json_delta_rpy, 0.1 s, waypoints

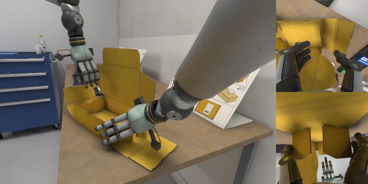R 469 -158 42, 7 80 -59, -100 9 0, 126, tips 0 -91 136, 23 89 137, 0 86 139, -23 97 134. L 478 80 152, 11 -10 -99, 12 99 -9, 65, tips 0 43 145, 23 -41 147, 0 -40 147, -23 -40 147. Base. Camera 148 -485 310, 73 62 -31, 65 -76 3

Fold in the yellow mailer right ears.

{"right": {"position": {"x": 0.0, "y": -0.3, "z": -3.3}, "rotation": {"roll": -0.1, "pitch": -0.3, "yaw": 0.5}, "thumb": {"thumb_x": 0.0, "thumb_y": 2.8, "thumb_z": 1.9}, "index": {"index_x": 0.0, "index_y": -0.3, "index_z": 0.2}, "middle": {"middle_x": -1.0, "middle_y": -0.4, "middle_z": 0.2}, "ring": {"ring_x": 0.0, "ring_y": -3.7, "ring_z": 2.7}}, "left": {"position": {"x": 16.8, "y": 78.5, "z": -13.9}, "rotation": {"roll": -21.9, "pitch": 6.2, "yaw": -3.0}, "thumb": {"thumb_x": 0.0, "thumb_y": -0.4, "thumb_z": 0.0}, "index": {"index_x": 0.0, "index_y": -0.2, "index_z": -0.1}, "middle": {"middle_x": 0.0, "middle_y": 0.1, "middle_z": 0.1}, "ring": {"ring_x": 0.0, "ring_y": -0.2, "ring_z": 0.0}}, "base": {"forward": -0.4, "left": -0.5, "turn_left": 0.0}}
